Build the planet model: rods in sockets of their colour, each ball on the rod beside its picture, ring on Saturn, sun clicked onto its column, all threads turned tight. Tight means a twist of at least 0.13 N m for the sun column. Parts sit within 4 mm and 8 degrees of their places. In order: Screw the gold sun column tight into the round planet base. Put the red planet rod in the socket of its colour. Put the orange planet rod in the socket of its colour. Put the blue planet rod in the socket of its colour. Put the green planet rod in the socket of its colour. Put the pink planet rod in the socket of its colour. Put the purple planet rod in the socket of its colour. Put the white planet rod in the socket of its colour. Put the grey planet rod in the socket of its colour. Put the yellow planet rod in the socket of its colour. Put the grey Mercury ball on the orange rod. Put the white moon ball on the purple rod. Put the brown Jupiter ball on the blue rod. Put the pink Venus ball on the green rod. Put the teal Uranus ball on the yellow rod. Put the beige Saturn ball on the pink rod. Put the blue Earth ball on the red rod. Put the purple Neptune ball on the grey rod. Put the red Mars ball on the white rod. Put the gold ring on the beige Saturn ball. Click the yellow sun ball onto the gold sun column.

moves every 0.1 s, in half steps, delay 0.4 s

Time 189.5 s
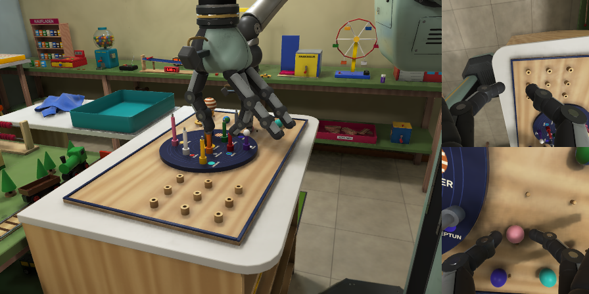C524 R521602527500600503515497599035t500473645i523603629m500526646r477603629e562488570 L500547379500600500414500550027t500523645i523397629m500478646r477397629e542465320

Rt500504500m500497500
Rt500505500m500496500
Rt500505500
Rt500505500m500496500
Rt500505500m500496500
Rt500505500m500496500
Rt500505500m500496500
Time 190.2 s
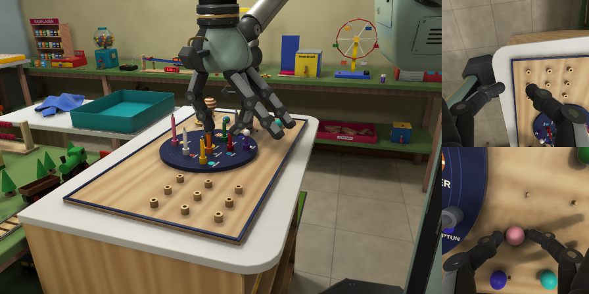C524 R521603527500600503515497599030t500476645i523603629m500523646r477603629e562488570 L500547379500600500414500550027t500523645i523397629m500478646r477397629e542465320

Rt500502499i500499501m500496499r500499501
Rt500506498i500496504m500490497r500495504
Rt500510496i500494505m500484494r500494505
R502486500i500494505r500494505
R502464498500502500500t500511496i500494505m500484494r500494505
R499438496500506500500i500494505r500494505
